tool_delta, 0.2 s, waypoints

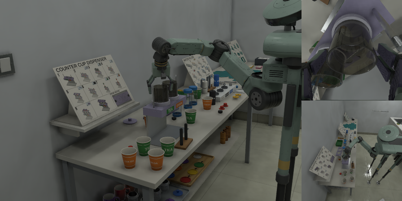R 32 404 1503, -4 94 34, -99 0 -13, 96. Base. Camera 682, -1 29 96, 100 4 0

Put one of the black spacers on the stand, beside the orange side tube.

R493499480500500500500 B500500500
